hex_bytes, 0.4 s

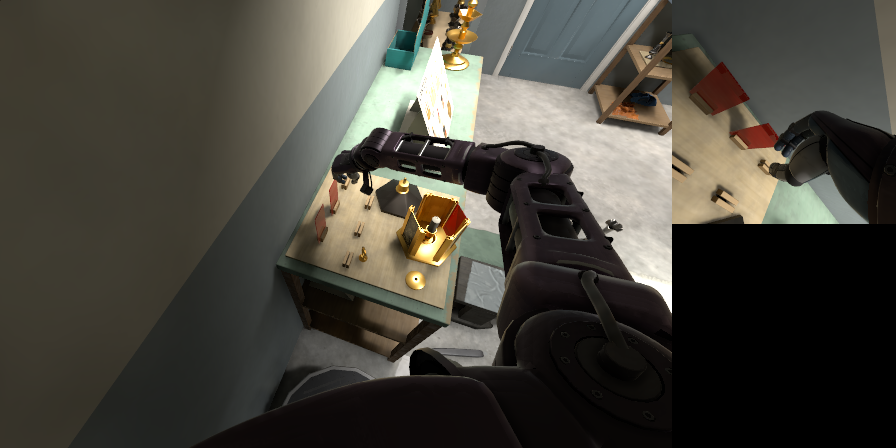R 33 549 513, 22 93 29, -92 9 39, 15, tips 12 26 104, 20 53 105, 6 53 105, -8 33 56, -18 33 50. Base. Head -18 56. Camera 719, 0 83 56, 100 0 0

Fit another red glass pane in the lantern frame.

7EF9F385F7008307B6D0A800800800800800800800800800800800800800800800800800800800800
